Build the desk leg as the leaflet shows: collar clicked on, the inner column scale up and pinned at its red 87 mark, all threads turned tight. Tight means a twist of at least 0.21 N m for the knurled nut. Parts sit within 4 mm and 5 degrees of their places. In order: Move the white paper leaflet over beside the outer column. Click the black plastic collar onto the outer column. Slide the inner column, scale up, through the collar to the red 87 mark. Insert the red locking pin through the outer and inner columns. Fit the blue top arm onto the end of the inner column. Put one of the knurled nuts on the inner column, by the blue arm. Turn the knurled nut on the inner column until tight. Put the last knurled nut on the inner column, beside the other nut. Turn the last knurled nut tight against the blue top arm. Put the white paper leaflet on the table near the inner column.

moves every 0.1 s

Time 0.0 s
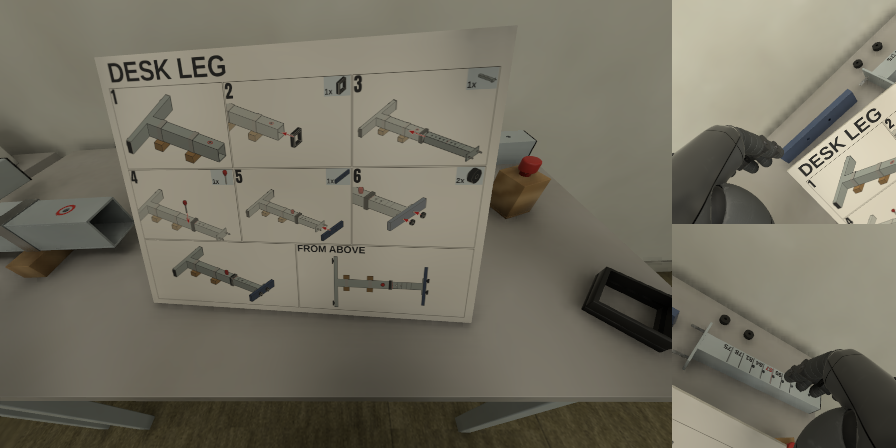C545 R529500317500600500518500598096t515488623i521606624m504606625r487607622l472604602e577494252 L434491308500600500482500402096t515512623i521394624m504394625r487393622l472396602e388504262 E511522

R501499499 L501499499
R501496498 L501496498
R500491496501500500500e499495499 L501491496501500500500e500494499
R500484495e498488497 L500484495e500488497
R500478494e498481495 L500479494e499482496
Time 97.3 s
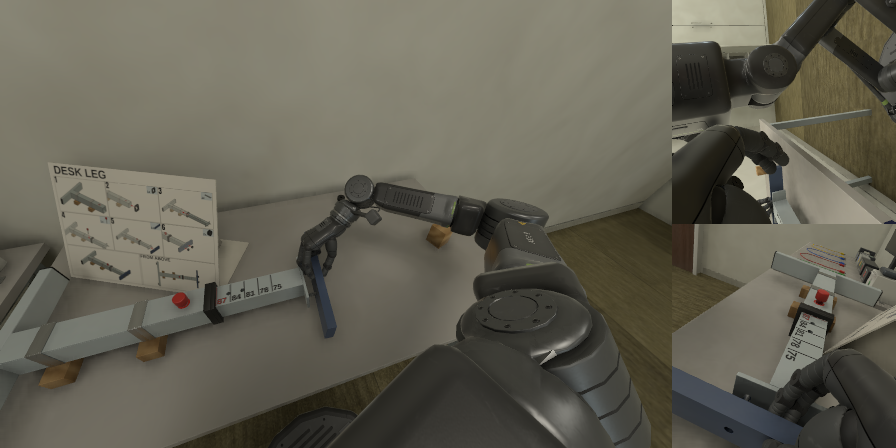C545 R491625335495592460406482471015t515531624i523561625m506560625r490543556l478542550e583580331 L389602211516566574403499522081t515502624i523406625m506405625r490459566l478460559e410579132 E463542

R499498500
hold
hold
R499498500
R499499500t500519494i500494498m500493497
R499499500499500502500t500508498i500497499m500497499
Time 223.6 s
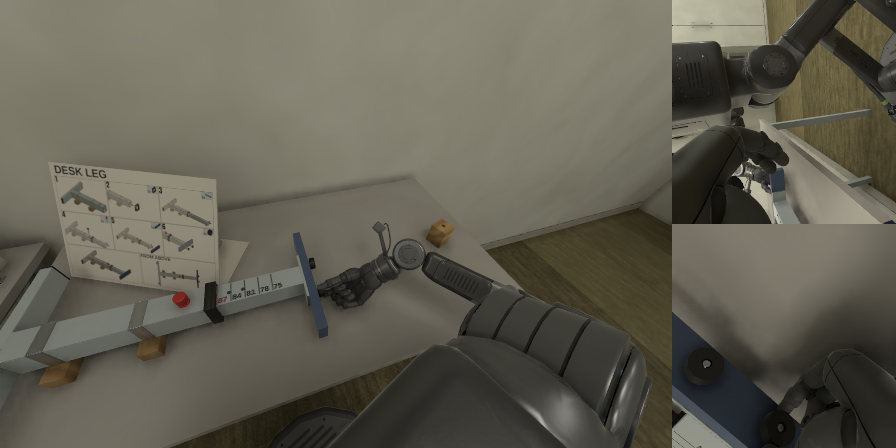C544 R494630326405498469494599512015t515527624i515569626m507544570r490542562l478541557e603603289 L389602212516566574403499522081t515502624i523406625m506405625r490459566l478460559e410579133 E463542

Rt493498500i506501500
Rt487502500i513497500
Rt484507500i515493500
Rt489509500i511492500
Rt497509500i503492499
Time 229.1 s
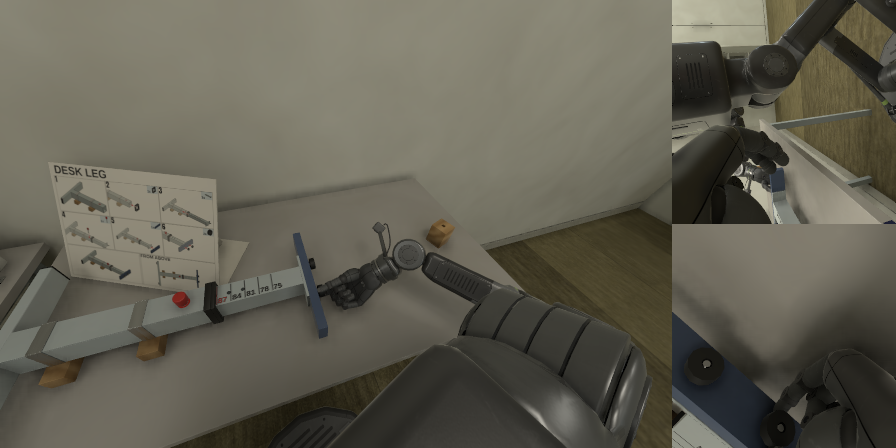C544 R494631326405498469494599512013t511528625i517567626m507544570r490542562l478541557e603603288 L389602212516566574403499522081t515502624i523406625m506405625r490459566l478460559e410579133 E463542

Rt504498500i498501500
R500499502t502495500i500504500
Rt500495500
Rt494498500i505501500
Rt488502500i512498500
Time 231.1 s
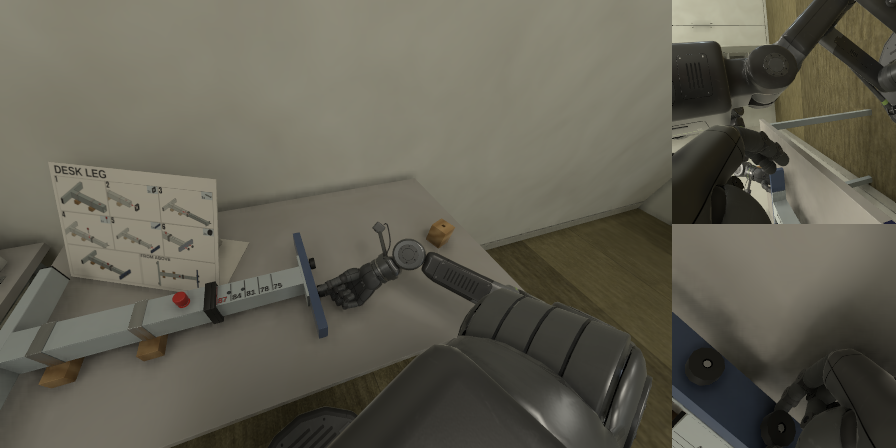C544 R494630326405498469494599512013t512528625i518567626m507544570r490542562l478541557e603603289 L389602212516566574403499522081t515502624i523406625m506405625r490459566l478460559e410579133 E463542

Rt502497500i498502500
Rt501495500i500504500
Rt498496500i504502500
Rt491499500i510500500
Rt485505500i514495500
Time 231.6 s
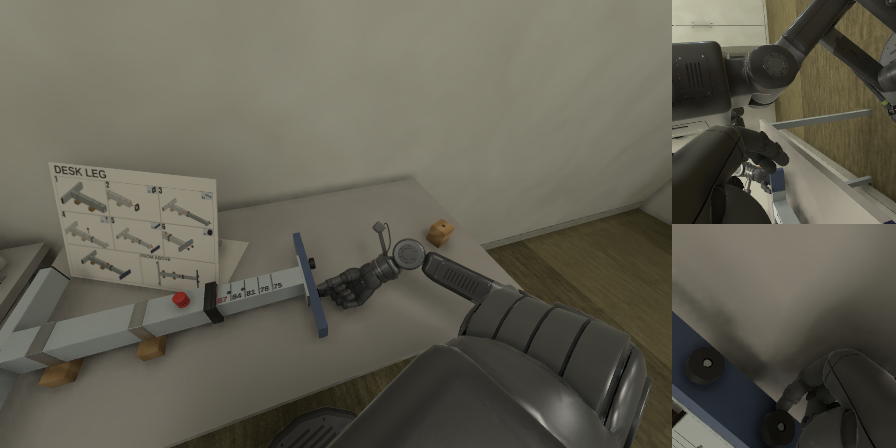C544 R494630326405498469494599512020t511523625i519571626m507544570r490542562l478541557e603603289 L389602212516566574403499522081t515502624i523406625m506405625r490459566l478460559e410579133 E463542

Rt485508500i514492500
Rt492509499i508492499
Rt500510500i500491499
Rt507511499i495490498
Rt508510499i493490498
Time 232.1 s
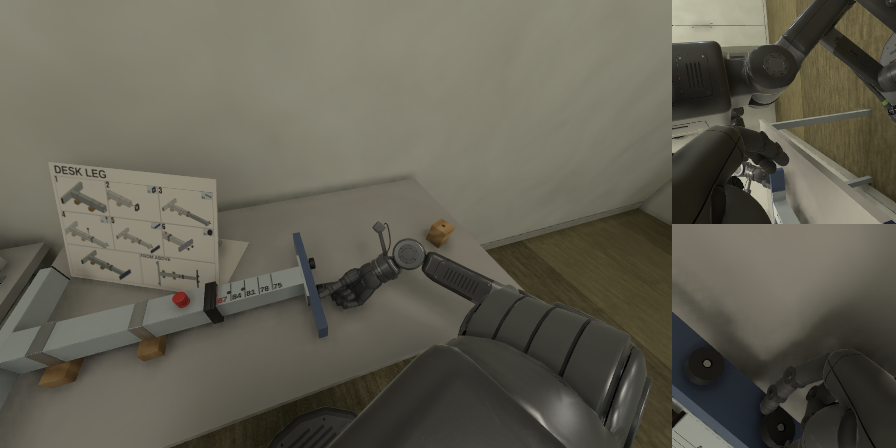C544 R494630326405498469494599511003t499535625i531561625m507544570r490542562l478541557e603603289 L389602212516566574403499522081t515502624i523406625m506405625r490459566l478460559e410579133 E463542

Rt509505500i495493498
Rt509504500i495493498
Rt510504499i494494497
Rt510505499i493494497
Rt511505498i493493497
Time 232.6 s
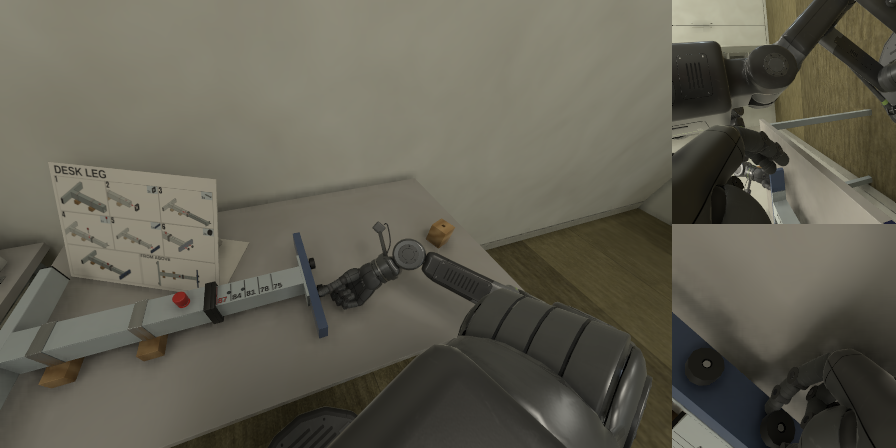C544 R494630326405498469494599512007t503532625i527563626m507544570r490542562l478541557e603603289 L389602212516566574403499522081t515502624i523406625m506405625r490459566l478460559e410579133 E463542

Rt511506498i493492497
Rt511507497i493491497
Rt510509497i494490497
hold
Rt503498500i498501500
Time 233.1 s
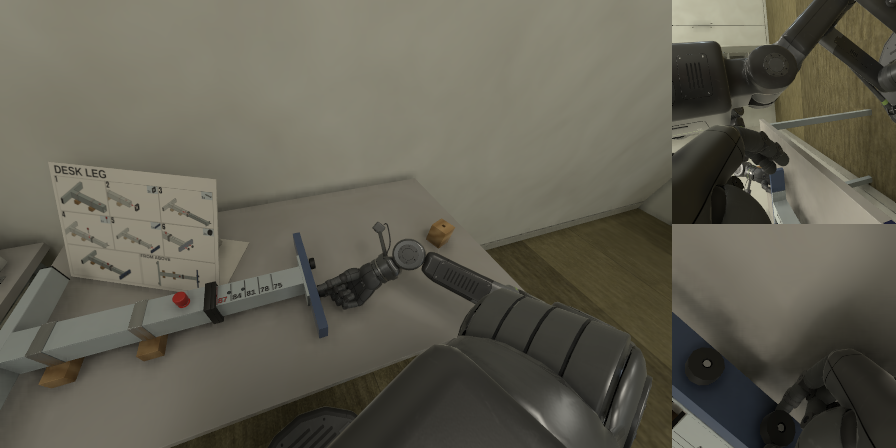C544 R494631326405498469494599512013t514528624i516567626m507544570r490542562l478541557e603603289 L389602212516566574403499522081t515502624i523406625m506405625r490459566l478460559e410579133 E463542

Rt501495500i499504500
Rt499495500i501504500
R499500500t493497500i506501500
Rt487502500i513497500
R499500501t484507500i515493500
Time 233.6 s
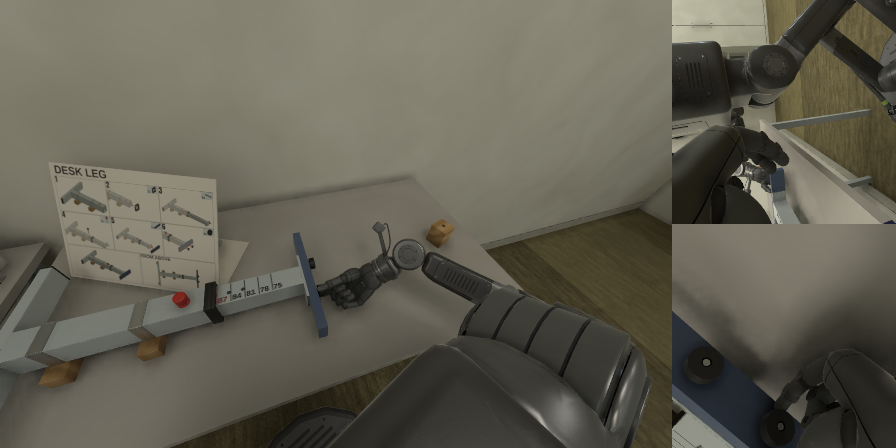C544 R494630326405498469494599512019t508523625i522570626m507544570r490542562l478541557e602603289 L389602212516566574403499522081t515502624i523406625m506405625r490459566l478460559e410579133 E463542

Rt489509500i511492500
Rt497509500i503492499
Rt505510499i497491498
Rt508511499i494489497
Rt508506500i494492498
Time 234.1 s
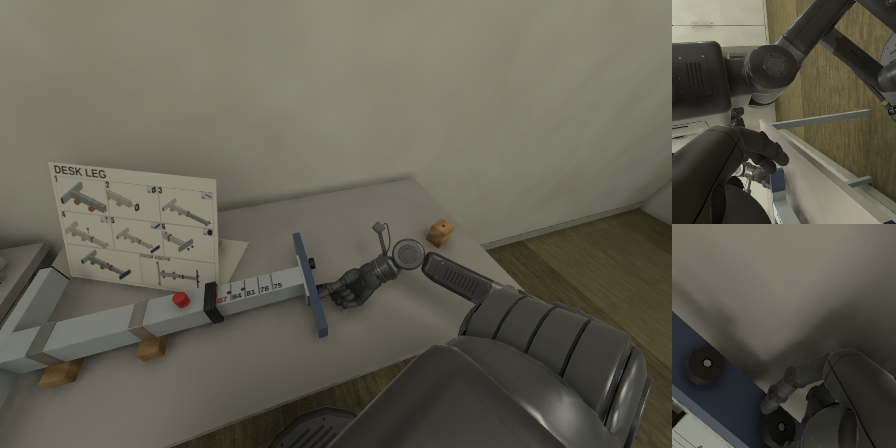C544 R494630326405498469494599511003t500535624i531561625m507544570r490542562l478541557e602603289 L389602212516566574403499522081t515502624i523406625m506405625r490459566l478460559e410579133 E463542

Rt508504500
Rt509504500i494493498
Rt510504499i494494497
Rt511505498i493494497
Rt512506498i493493497
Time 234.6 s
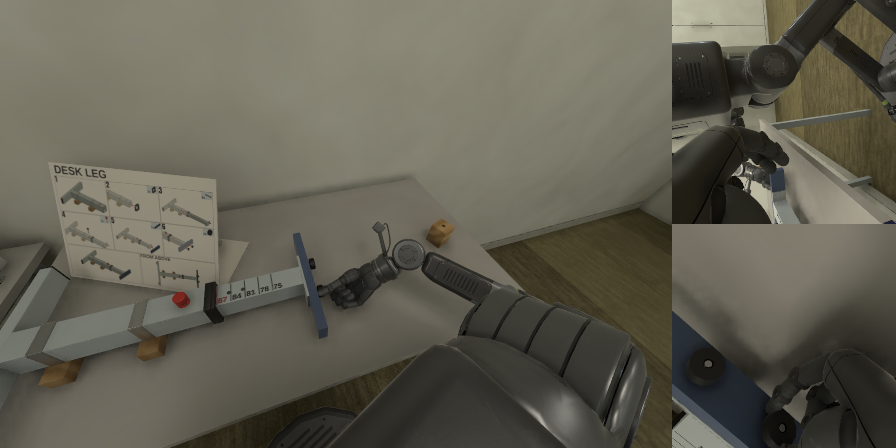C544 R494630326405498469494599512007t503532625i526563626m507544570r490542562l478541557e602603289 L389602212516566574403499522081t515502624i523406625m506405625r490459566l478460559e410579133 E463542

Rt513507498i493492497
Ri494492497
Rt513508498i495491498
Rt509508498i497492498
Rt508502499i498498499
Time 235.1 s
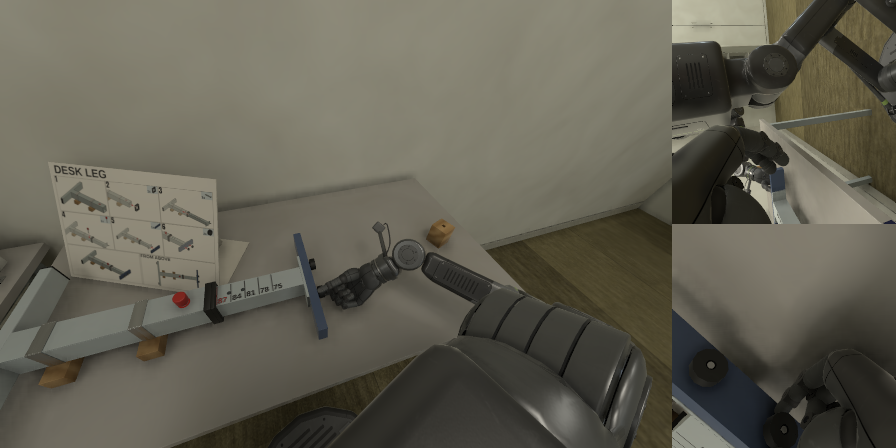C544 R494630326405498469494599512012t508528624i517566626m507544570r490542562l478541557e603603288 L389602211516566574403499522081t515502624i523406625m506405625r490459566l478460559e410579132 E463542

Rt506496500i498504500
Rt503495500i499505500
hold
hold
hold
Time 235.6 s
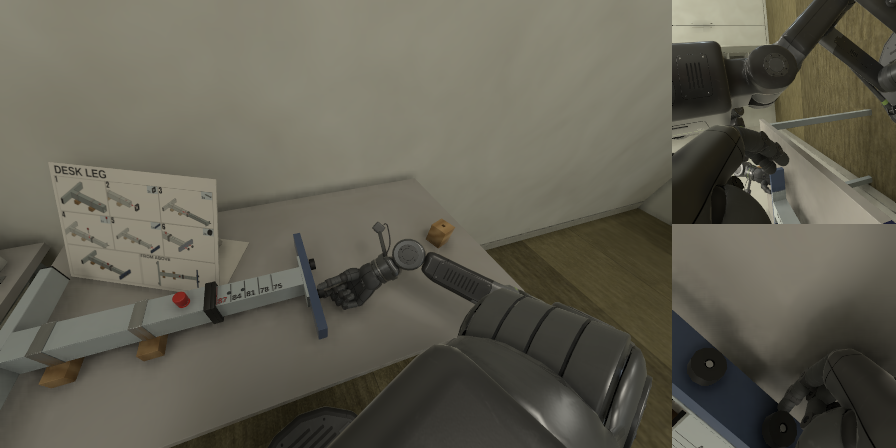C544 R494630326405498469494599512020t515523624i515571625m507544570r490542562l478541557e602603289 L389602212516566574403499522081t515502624i523406625m506405625r490459566l478460559e410579133 E463542

hold
Rm500500501
Rm499499504r500498503l501499502
Rm499499504r500498504l501498503
Rt500498500i500501500
R500500500498500499500
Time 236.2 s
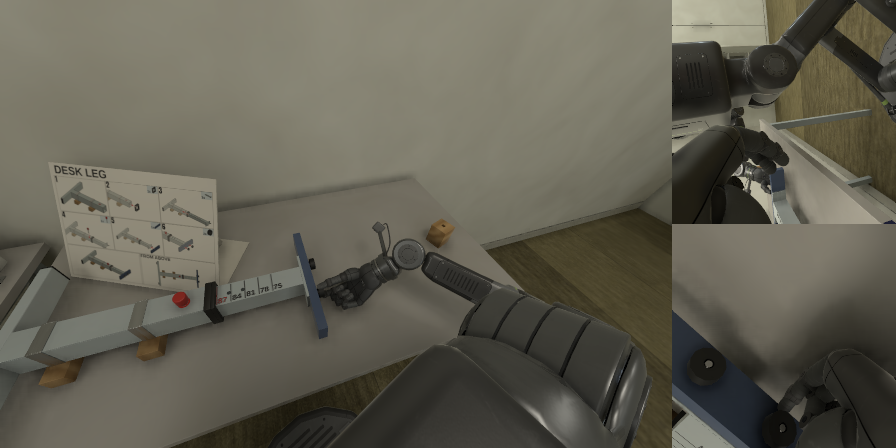C544 R494630326405498469494599511020t515523624i515572625m506543573r490540565l479539559e602603289 L389602212516566574403499522081t515502624i523406625m506405625r490459566l478460559e410579133 E463542

R500500500496500499500
R500500500495500499500
R500500500496500499500
hold
R500500500499500499500
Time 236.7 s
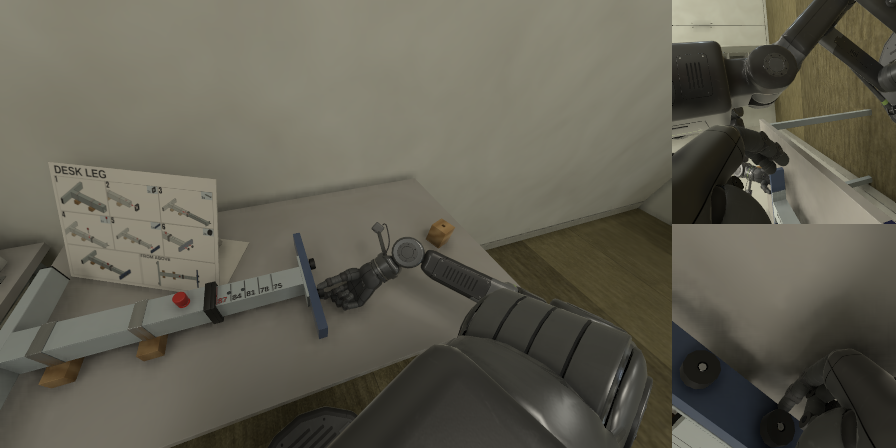C544 R494630326405498469496600506022t515521624i515572625m506543574r490540566l479539560e602603290 L389602212516566574403499522081t515502624i523406625m506405625r490459566l478460559e410579133 E463542

hold
hold
hold
Rt500506500i499494500
R500500502499500500500t500511500i500489500
Rt501508499i501492499r500500499l500500499
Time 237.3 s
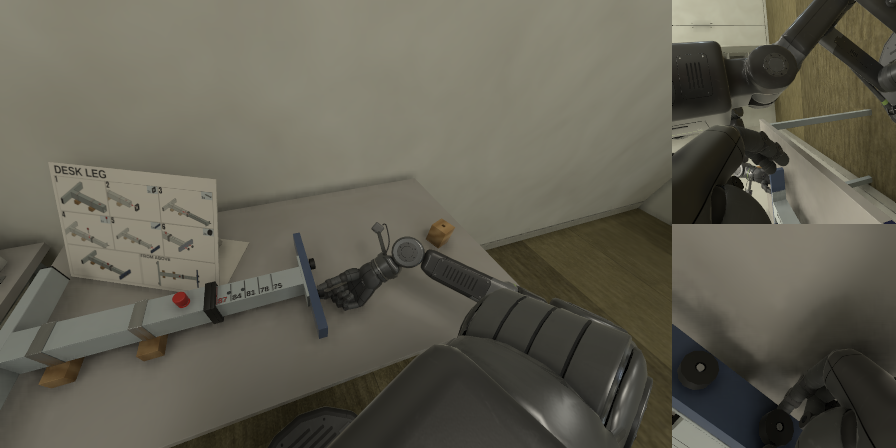C544 R494631326405498469497600505014t515527624i515568626m506543574r490540566l479539560e602603290 L389602212516566574403499522081t515502624i523406625m506405625r490459566l478460559e410579133 E463542

Rt501508498i501491497m500500499r500500498l500501498
R499499501497500499500t501511498i501488497m500500498
R499499501493500498500t501512497i501487497m500500497r500501498l500501498
R500499502491499497500t501513497i502486497r500501498
R500500501491499497500t502513497i502485496
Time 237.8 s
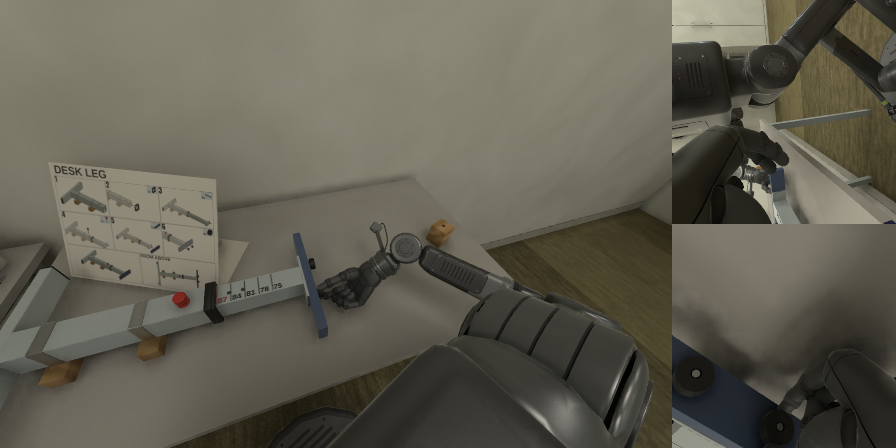C544 R494630326405498468500600496012t513528624i515567626m506543571r490541563l478540557e602602293 L389602212516566574403499522081t515502624i523406625m506405625r490459566l478460559e410579133 E463542

R500500501491500497500t503514496i502484495m500500499l501500499
R500500501491500497500t504515496i502483495r500500499
R500499501491500497500t504517496i502482495m500500499
R500499501490500497500t505518495i502481494l500500499
R500499501490500497500t506519495i503480494m500500499
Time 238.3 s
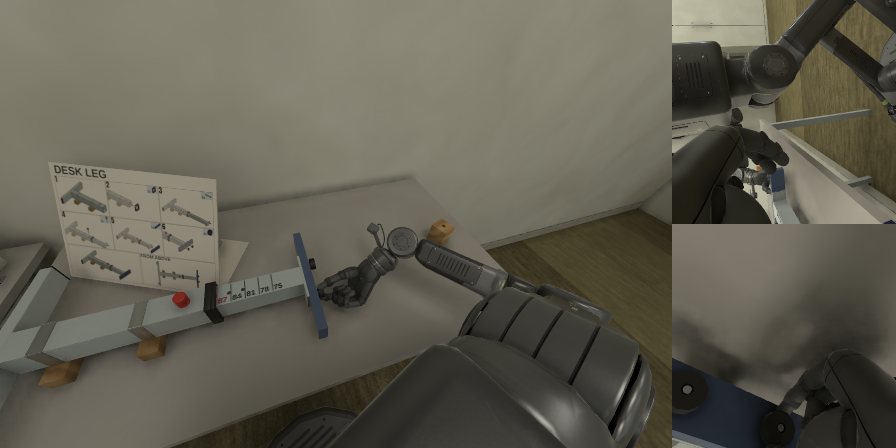C544 R494630326405498469504598480012t512529624i515567626m506544570r490541562l479540556e601601296 L389602212516566574403499522081t515502624i523406625m506405625r490459566l478460559e410579132 E463542

R500499501491499497500t507520494i503479493r500500499
R500499500493499498500t507521493i503478492m500500499
R500499501495500499500t508522493i503476492
R500500501496500499500
R499500502497500499500t507524492i504475492m500500499r500501499l500500499
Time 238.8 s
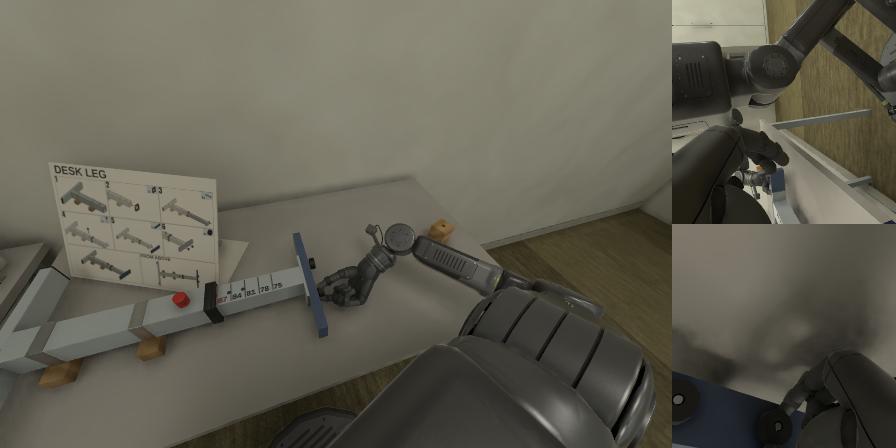C544 R494630326405498468507595471011t513529624i515566625m506544569r490541561l479540555e599601299 L389602212516566574403499522081t515502624i523406625m506405625r490459566l478460559e410579133 E463542

R499500502497500499500t507525491i505475491
R499500502496500498500t507526490i505474490
R499500502494500498500t507527490i504473489m500500499
R499500503493500497500t507528489i502471488r500500499
R499500503492500497500
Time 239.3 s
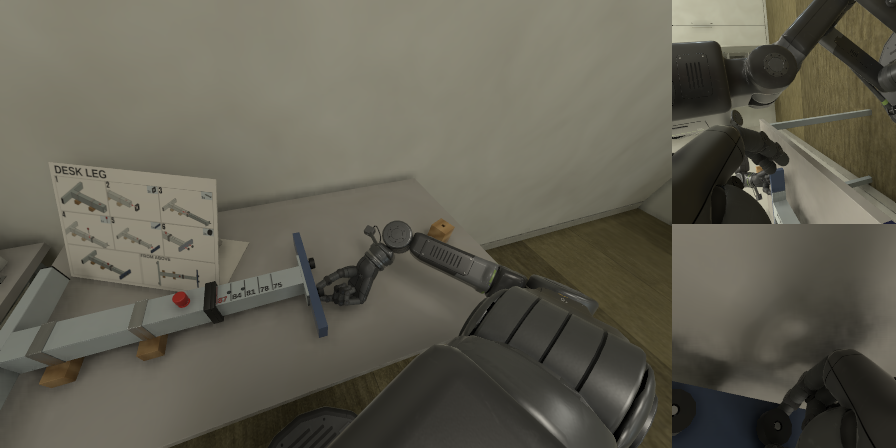C544 R494630326405498468511592463010t512530624i515565625m506543567r490542560l478540555e598601301 L389602212516566574403499522081t515502624i523406625m506405625r490459566l478460559e410579133 E463542

R499500502491500497500t509530488i505471488l501501499
Rt510531487i506470487m500501499
Rt511532487i506469487r500500499
Rt511533486i506468486l500500499
Rt511534485i506467485m500500499
Rt512535484r499501499
R499501503497500499500i506465484m500500498r499501498l500501499
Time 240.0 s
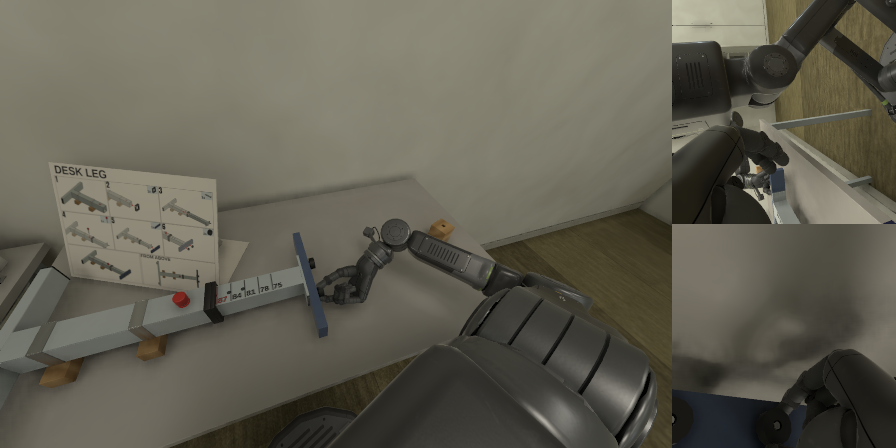C544 R494630326405498468513589457010t512530624i516565625m506544566r490542558l479541553e597601303 L389602212516566574403499522081t515502624i523406625m506405625r490459566l478460559e410579133 E463542

R499501503494501498500t512536483i506464483
R499501504492501497500t512537482i506464482m500501498l500501499
R499501503491501497500t513536483i507465484r500501499l500500499
R499501503492500497500t513535484i506467485
Rt513534485i506468486
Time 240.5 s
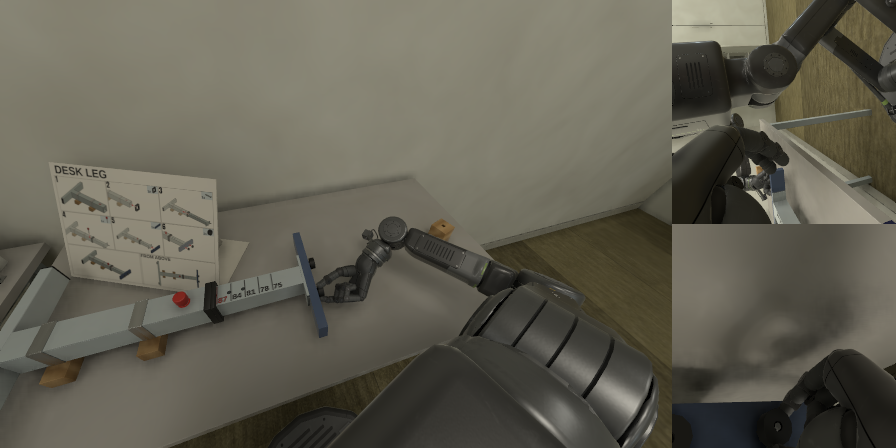C544 R494630326405498468516583446010t511530624i515565625m506545563r490543557l478542551e596601305 L389602212516566574403499522081t515502624i523406625m506405625r490459566l478460559e410579133 E463542

Rt514532486i506470487r500500499
R499501503
Rt514531487i505471488
R500500501500500500500t514530487i505472488
hold
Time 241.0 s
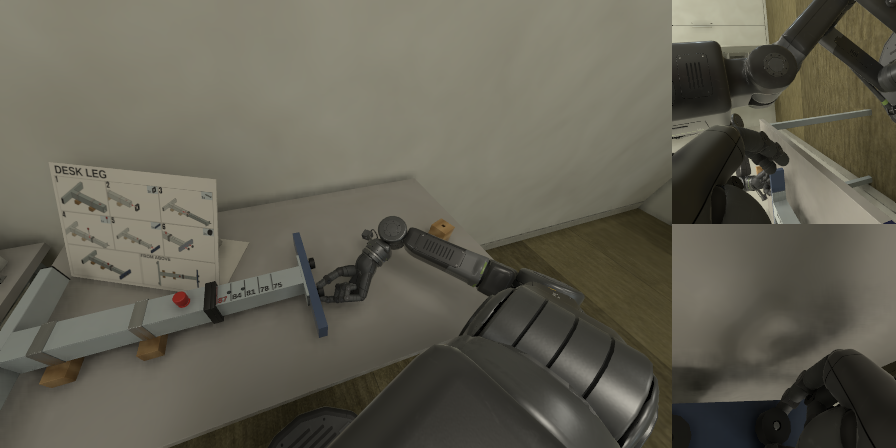C544 R494630325405498468517583446010t514530624i519565626m506545563r490543556l478541551e595601305 L389602212516566574403499522081t515502624i523406625m506405625r490459566l478460559e410579133 E463542

Ri503471487
Ri501470487
hold
Rt508521493i501479492
R499501503t503505499i502495499
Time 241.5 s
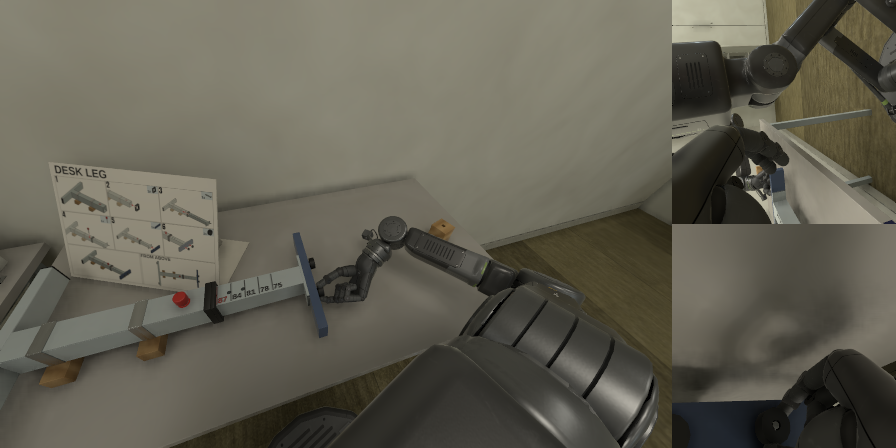C544 R494630325405498468517583446011t514529624i516565625m506545563r490543556l478541551e596601305 L389602212516566574403499522081t515502624i523406625m506405625r490459566l478460559e410579133 E463542

Rt501500500i503501500
Rt501499500i502501500
Rt501498500i501501500
Rt502498500i501501500
Rt502492500i500505500m500499503r500499502l500500501
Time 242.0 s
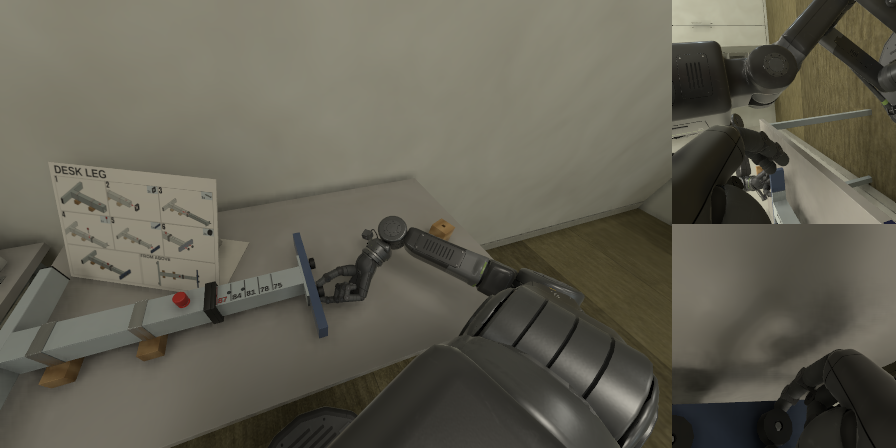C544 R494630326405498468517583446016t514526624i519569626m506545563r490543556l478541551e596601305 L389602212516566574403499522081t515502624i523406625m506405625r490459566l478460559e410579133 E463542

Rt502492500i498507500m500499506r500497503l501499504
Rt501495500i497506500m500498507r500499505l500499503
Rt500499500i497502500m500499507r500499503l501498505
R500500501501500500500t500501500m500500505r500500502l500500503
R499501502504501501500r500500502l500500503
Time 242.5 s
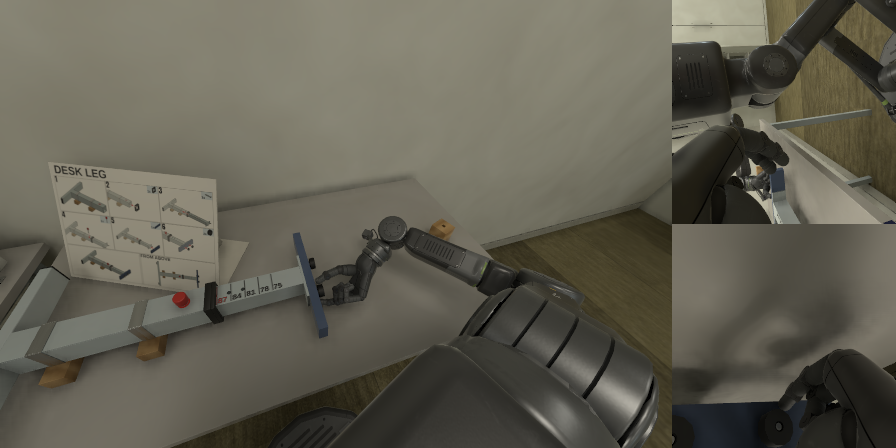C544 R494630326405498468516583447024t515520624i515575626m506543573r490541561l478540557e596601305 L389602211516566574403499522081t515502624i523406625m506405625r490459566l478460559e410579132 E463542

R499501502508501503500t500501500r500500502l500500502
R499500501513501505500i500498499m500500501r500500502
R500500501516500506500r500500502
R500500501518500506500r500500502l501500501
R500500501519501506500r500500502
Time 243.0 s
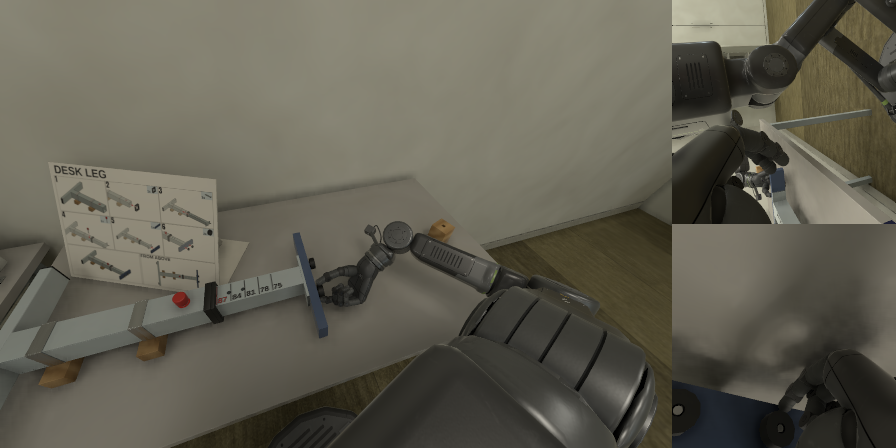C544 R494630326405498469508595469022t515521624i516573625m506544574r490541564l478540559e599601301 L389602211516566574403499522081t515502624i523406625m506405625r490459566l478460559e410579133 E463542

R500500501519501506500
R500500501519501506500
R499500501518500506500l500499500
R499500501516500506500
R500500501512500504500
